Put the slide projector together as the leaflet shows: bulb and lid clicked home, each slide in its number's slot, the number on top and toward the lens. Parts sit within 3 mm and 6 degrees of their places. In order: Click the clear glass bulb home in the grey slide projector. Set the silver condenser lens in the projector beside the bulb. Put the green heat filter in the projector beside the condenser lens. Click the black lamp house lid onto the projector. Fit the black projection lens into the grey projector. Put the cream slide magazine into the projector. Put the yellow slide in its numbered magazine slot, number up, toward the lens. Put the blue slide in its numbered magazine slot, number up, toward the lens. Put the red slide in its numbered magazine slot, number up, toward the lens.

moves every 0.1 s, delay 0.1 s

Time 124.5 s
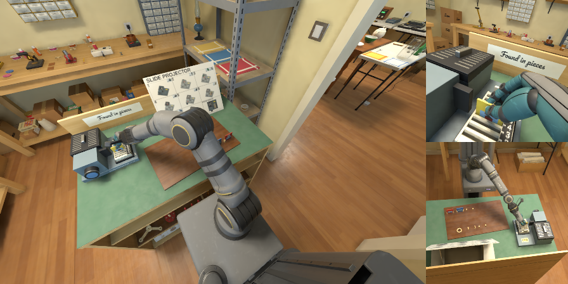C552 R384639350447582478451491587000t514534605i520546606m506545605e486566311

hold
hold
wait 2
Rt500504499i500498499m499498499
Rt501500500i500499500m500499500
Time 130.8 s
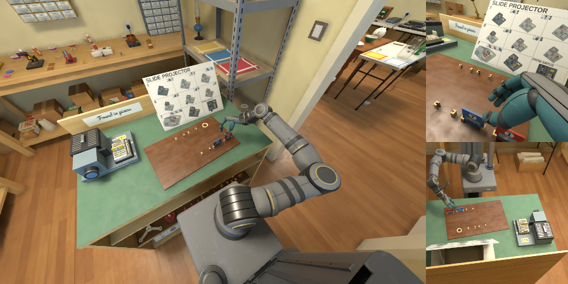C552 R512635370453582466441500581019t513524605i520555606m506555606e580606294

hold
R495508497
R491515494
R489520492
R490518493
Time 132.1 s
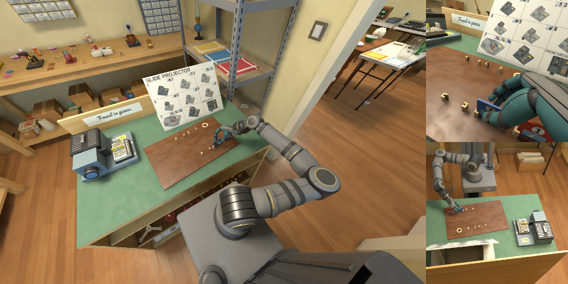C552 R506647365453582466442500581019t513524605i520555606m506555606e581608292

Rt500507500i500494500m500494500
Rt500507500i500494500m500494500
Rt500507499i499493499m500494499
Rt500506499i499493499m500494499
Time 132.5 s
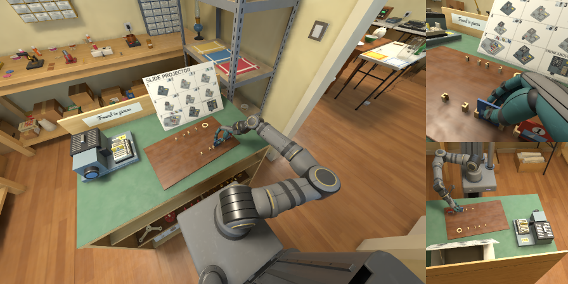C552 R505647365453582466442500581008t513529605i521550606m506550606e581608292

Rt500506500i500494500m500494500
Rt499500500i500499500m500495500
R499495501t500504498i499499499m499499499
R499490500t501508496i499498498m499498497
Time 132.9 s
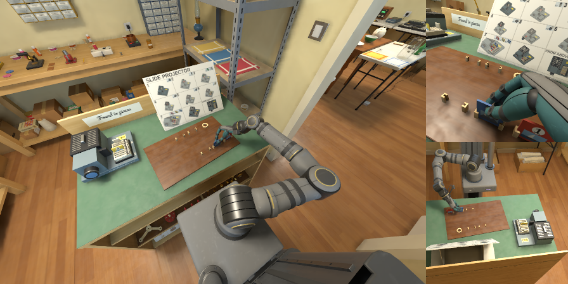C552 R505647366453582466442500581000t513532606i521545606m506545606e581608292

R500483500m499499498
R500479500t501508498i499496499m500496499e500495499
R500478501m500496499
R499480501
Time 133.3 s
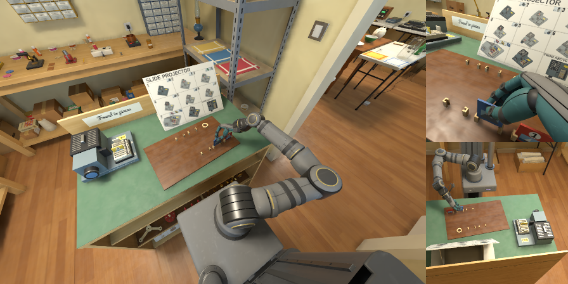C552 R505642365453582466442500581000t513534604i520546605m505546605e581606292

R499487501
hold
hold
hold
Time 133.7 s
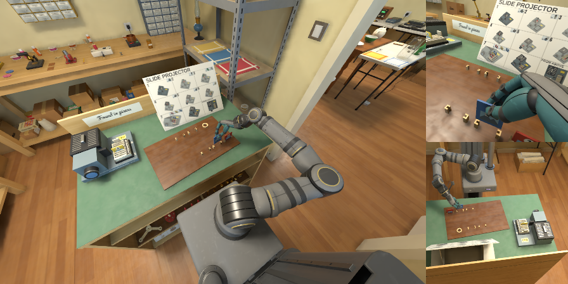C552 R505637366453582466442500581000t513534605i520545606m506546606e581605292

R496489500
R490477500
R477464499501501499500
R463460498501502499500
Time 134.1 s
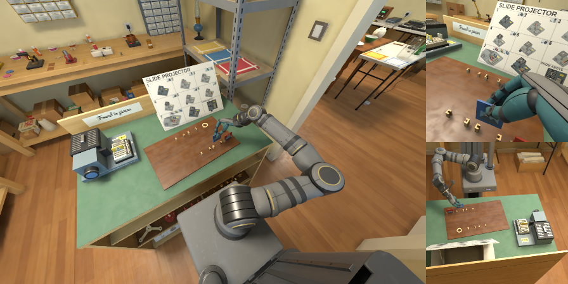C552 R504633365453582466442500581000t513534605i520545606m506546606e580603293

R449464497502502499500e487470519
R439473496502502500500e483470523
R433484495502502500500e479470527
R431492495e474467528
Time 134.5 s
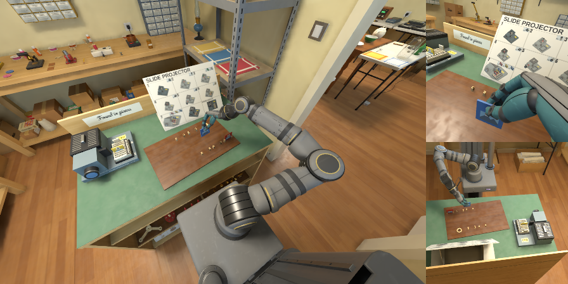C552 R487621365454583469444499583000t513534605i520545606m506546606e577593298

R430497495501502500500e468465529
R430500496501502500500e462463529
R430501496502503499500e455462527
R430500495
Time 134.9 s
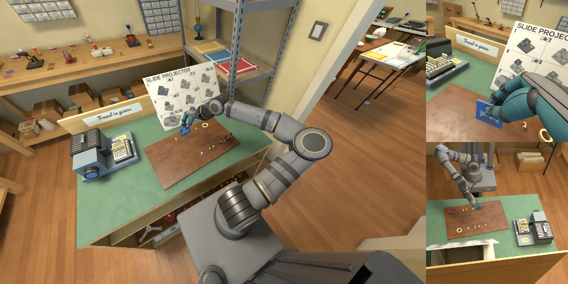C552 R463620363454584471445499584000t513534605i520545606m506546606e566581308

R430500495502503500500
R430500496502503500500
R430500496
R430499496502503500500
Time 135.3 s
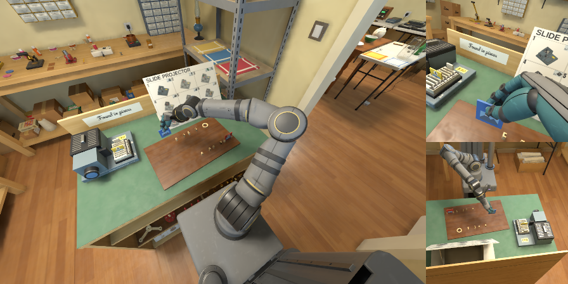C552 R440620361454585473448498585000t513534605i520545606m506546606e548569316

R431499496502503500500e434484508
R431499497
R431499497502502499500
R431499497503502499500
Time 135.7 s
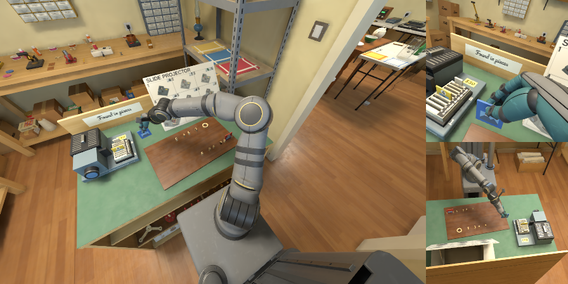C552 R416620360454585476449497586000t513534605i520545606m506546606e526563320

R431499496503503499500
R432500496e439519504
R436504497502503500500e442525504
R443510498502503500500e447528502
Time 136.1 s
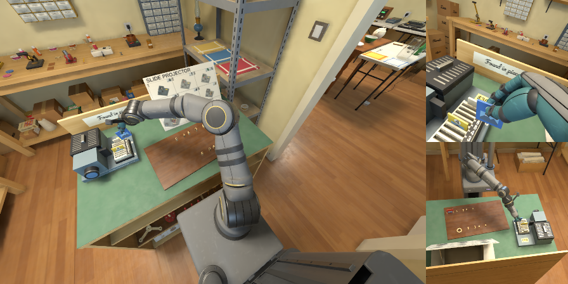C552 R393620358455586478451496587000t513534605i520545606m506546606e505566322

R459518499
R475524500
R490527501
R497525501501501500500
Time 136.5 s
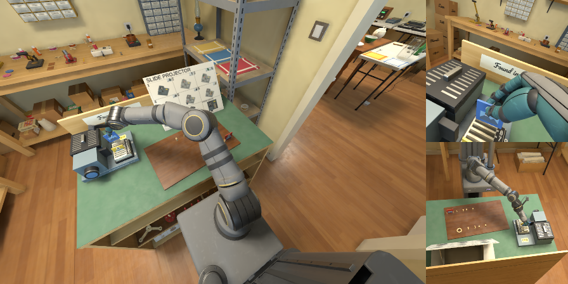C552 R379626357454587480453495588000t513534605i520545606m506546606e490574323

R500517501
R501509501
hold
hold
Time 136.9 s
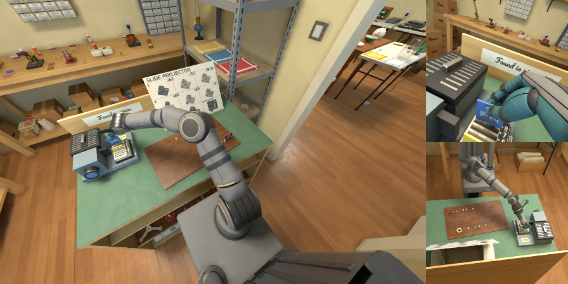C552 R378632358454587482454494588000t513534605i520545606m506546606e488576322

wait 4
R502499501
hold
hold
R501499500
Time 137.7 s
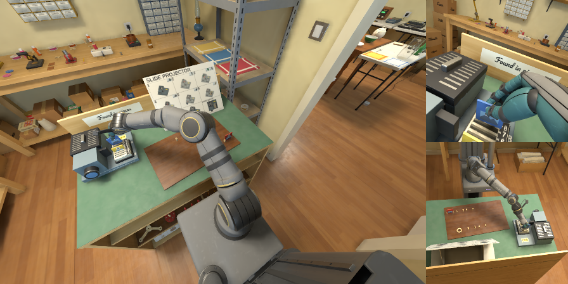C552 R379632358454587482454494588000t513534605i520545606m506546606e488576322

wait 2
R501502500499500499500
R500505500
R500508500
R500508500
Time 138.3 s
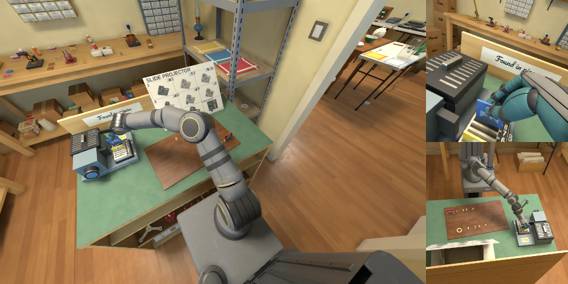C552 R379633358455587481454495588000t513534605i520545606m506546606e488576323

R500506500
R499503499499500501500
R500502500498500503500
R501501501497500505500
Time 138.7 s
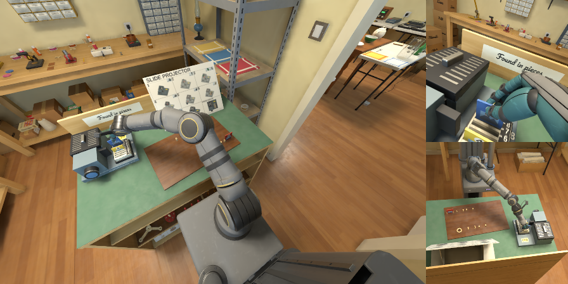C552 R378635357455587480454496588000t513534605i520545606m506546606e487577323

R503502502496500507500
R504503502496500507500t500507498m499495498
R504504502497500505500
R503504502
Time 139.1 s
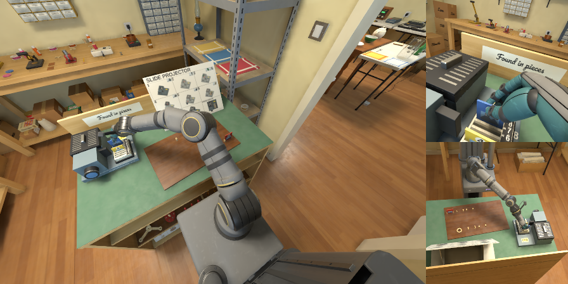C552 R379635358449583477454496589000t513533605i520545606m505545606e489577324

hold
hold
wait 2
R501503500
R501506500
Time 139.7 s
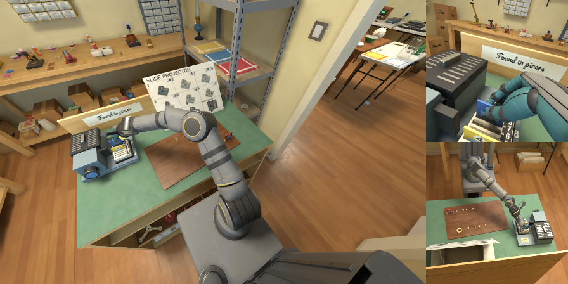C552 R379636358448582476454496589000t512533605i520545606m505545606e489577324

R501507500
R501506500
hold
hold
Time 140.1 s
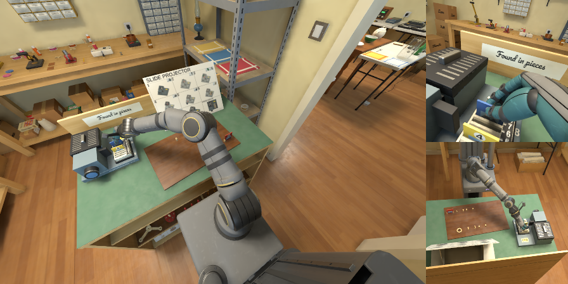C552 R379638358448582476454496589000t512533605i520545606m505545606e489577324

hold
Rt500506498i500497499m500497498
R500502501499500500500t500502500i500499500m500499500
Rt500499500i500501500m500501500
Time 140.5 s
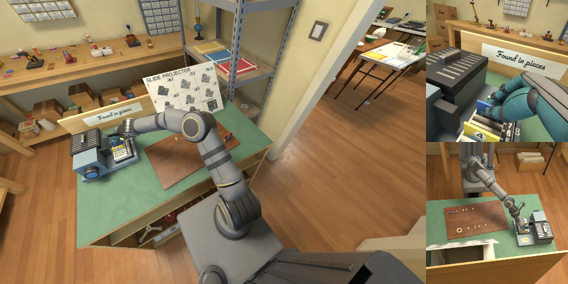C552 R379638358447582477454496589000t512533605i520545605m505545605e488577324

Rt500499500i500502500m500502500
Rt500499500i500503500m500503500
Rt500498499i500503500m500504500
Rt500495499i500506500m500507500
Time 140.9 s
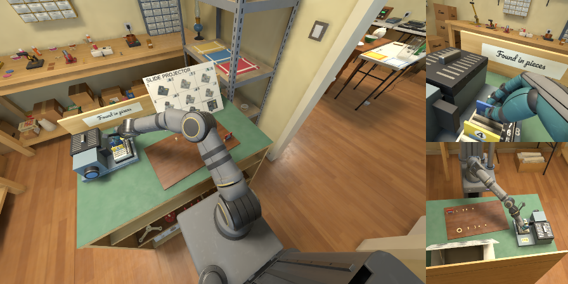C552 R379639358447582476454496589002t512531605i520546605m505545605e489577324

Rm500508501
Ri500503500m500508501
Rt501499500m500507501
R501500501
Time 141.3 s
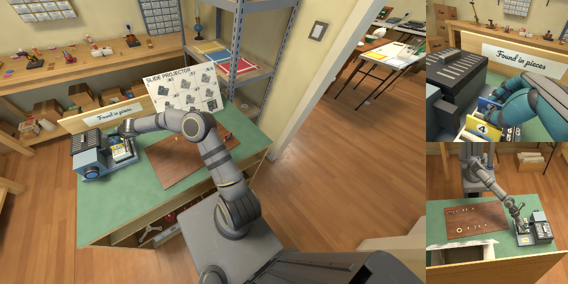C552 R379639358447582476454496589012t512527604i520552605m506551605e488577324

R504493502
R508485504
R512474506m499503501e518493505
R515468507t500497500i500503500m500503501
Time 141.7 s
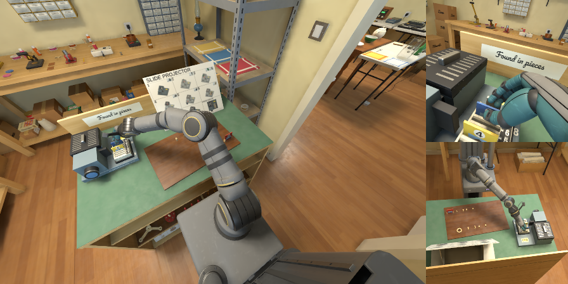C552 R380637358447582476454496589014t513527604i520552605m505555605e490577324

R515466507m500499500
R514470506
R509480504t500499500
R505490502
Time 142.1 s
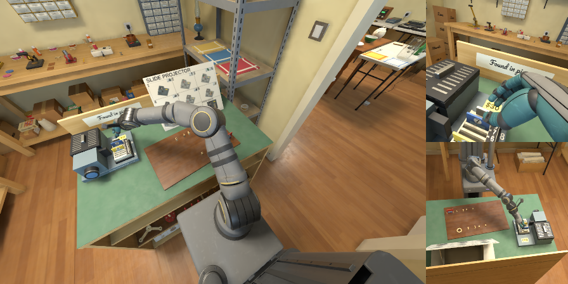C552 R385626360447582476454496589018t513524604i520554605m505555606e496574325

hold
hold
hold
R508495501
R519492503500499500500
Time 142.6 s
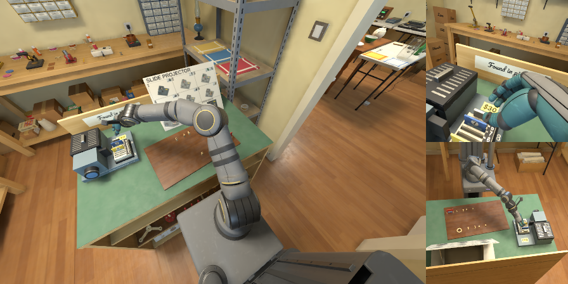C552 R386624361447582476454497589018t513524604i520555606m505555605e498573325

R537492506501499499500
R553497509501498499500
R564500510501498498500e554488499
R569502511500498498500
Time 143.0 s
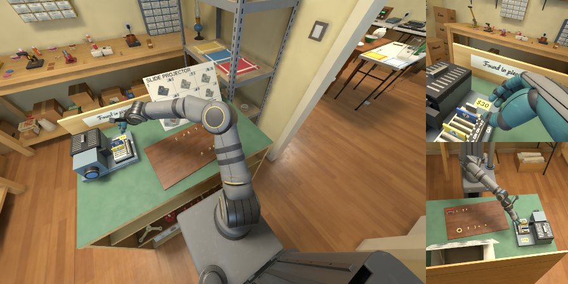C552 R396622362448582476453496588018t513524604i520555606m505555605e506569325

R570503511500498498500
R571503511500498498500
R571503511500497498500
R571503511500497498500e563517495
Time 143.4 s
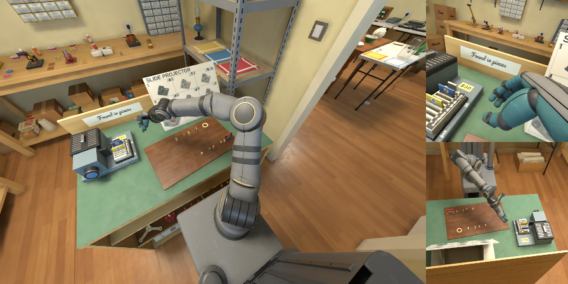C552 R419623366450583476451496587018t513524604i520555606m505555605e526566323

R570503511500497498500e562523493
R570503512500498498500e560527489
R570503512500498498500
R571503512500498498500
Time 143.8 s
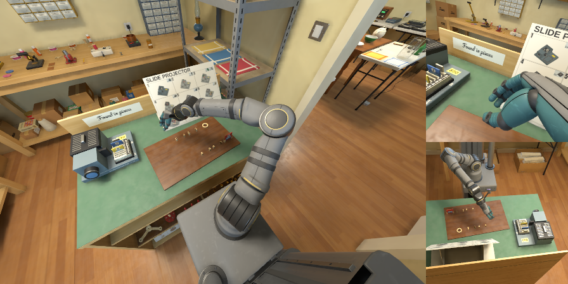C552 R443624369453584475449497586018t513524604i520555606m505555605e546572320

R571503511500497498500
R570503511500497498500
R570503511500497498500e537531477
R570503511500498498500e532530477
